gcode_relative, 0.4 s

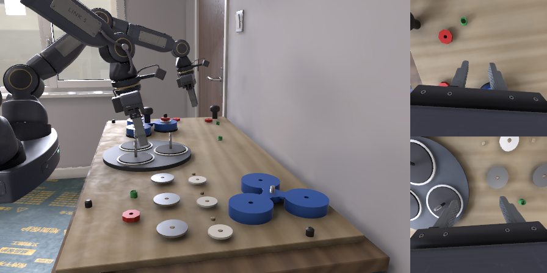R 448 -209 125, 22 2 -98, 5 -100 -1, 77. L 668 305 116, 25 -6 -97, -24 -97 0, 37. Base. Camera 448 -1061 358, 18 95 -27, 98 -19 0

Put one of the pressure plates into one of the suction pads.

T1 G91 G1 X15.5 Y-93.6 Z-5.4 A-0.6 B3.7 C-0.1 S78.2
T2 G91 G1 X83.4 Y15.0 Z-19.5 A-2.5 B-8.0 C1.0 S37.0
